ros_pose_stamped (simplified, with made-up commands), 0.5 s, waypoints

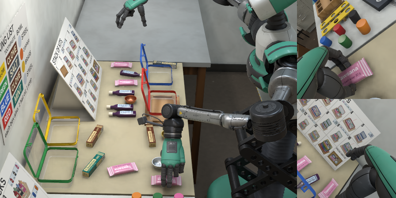R 599 -346 236, 8 2 -100, 94 33 9, 96, tips 15 -12 123, 23 106 124, 6 106 125, -10 40 66, -21 39 60. L 461 409 20, 0 -1 -100, -3 -100 1, 36, tips 15 -23 124, 23 -74 125, 6 -74 125, -10 -40 61, -21 -39 56. Base. Camera 530 1586 1075, 0 -84 -54, -100 0 1
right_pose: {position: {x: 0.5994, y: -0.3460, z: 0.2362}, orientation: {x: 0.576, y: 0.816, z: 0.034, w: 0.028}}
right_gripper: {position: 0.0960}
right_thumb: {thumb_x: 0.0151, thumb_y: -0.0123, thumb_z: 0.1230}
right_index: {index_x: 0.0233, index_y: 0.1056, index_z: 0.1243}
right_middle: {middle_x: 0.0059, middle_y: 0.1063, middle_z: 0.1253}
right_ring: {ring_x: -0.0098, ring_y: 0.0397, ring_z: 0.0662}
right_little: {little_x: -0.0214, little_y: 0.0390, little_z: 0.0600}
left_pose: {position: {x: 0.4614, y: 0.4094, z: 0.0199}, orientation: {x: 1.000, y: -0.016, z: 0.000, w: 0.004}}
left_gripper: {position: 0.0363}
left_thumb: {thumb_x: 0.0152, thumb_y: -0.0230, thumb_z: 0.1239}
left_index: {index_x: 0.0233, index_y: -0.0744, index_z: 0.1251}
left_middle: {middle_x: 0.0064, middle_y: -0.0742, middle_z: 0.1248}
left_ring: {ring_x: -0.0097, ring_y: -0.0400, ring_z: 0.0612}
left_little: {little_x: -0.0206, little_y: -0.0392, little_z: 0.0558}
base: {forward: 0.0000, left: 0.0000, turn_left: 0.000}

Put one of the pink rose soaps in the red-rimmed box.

right_pose: {position: {x: 0.5993, y: -0.3461, z: 0.2363}, orientation: {x: 0.576, y: 0.816, z: 0.034, w: 0.028}}
right_thumb: {thumb_x: 0.0149, thumb_y: -0.0120, thumb_z: 0.1231}
right_index: {index_x: 0.0231, index_y: 0.1056, index_z: 0.1243}
right_ring: {ring_x: -0.0098, ring_y: 0.0397, ring_z: 0.0660}
right_little: {little_x: -0.0204, little_y: 0.0382, little_z: 0.0606}
left_pose: {position: {x: 0.4623, y: 0.3837, z: 0.0823}, orientation: {x: 0.994, y: -0.106, z: 0.000, w: 0.004}}
left_gripper: {position: 0.0216}
left_thumb: {thumb_x: 0.0168, thumb_y: -0.0412, thumb_z: 0.1190}
left_index: {index_x: 0.0223, index_y: -0.0637, index_z: 0.1232}
left_middle: {middle_x: 0.0059, middle_y: -0.0643, middle_z: 0.1220}
left_ring: {ring_x: -0.0097, ring_y: -0.0406, ring_z: 0.0579}
left_little: {little_x: -0.0209, little_y: -0.0401, little_z: 0.0522}
